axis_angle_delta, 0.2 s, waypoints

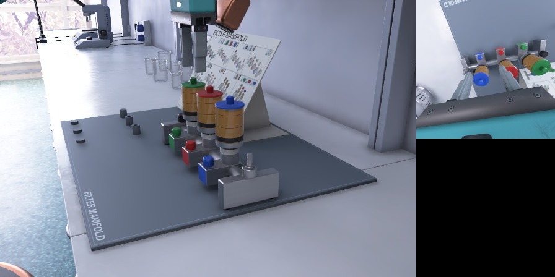R 663 -312 264, 0 0 -100, -2 100 0, 60. Base. Camera 410 -1029 391, 34 87 -35, 93 -37 -2

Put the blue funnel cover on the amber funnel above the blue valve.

position: -4.2 2.0 1.2; rotation: 0.45 0.89 -0.05 0.2
base: 0.0 0.0 0.0
